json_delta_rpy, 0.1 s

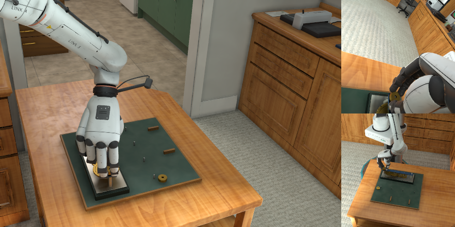R 457 297 105, 0 0 -100, -10 -100 0, 17, tips 19 46 177, 35 83 178, 9 86 178, -14 59 88, -31 58 79. Base. Camera 506 -515 792, 11 84 -53, 99 -9 7

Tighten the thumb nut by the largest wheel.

{"arm": {"grip": 0.02, "thumb": {"thumb_x": 1.0, "thumb_y": 0.3, "thumb_z": 0.2}, "index": {"index_x": -1.6, "index_y": 0.8, "index_z": 0.2}, "middle": {"middle_x": -0.5, "middle_y": -1.3, "middle_z": 1.1}}}
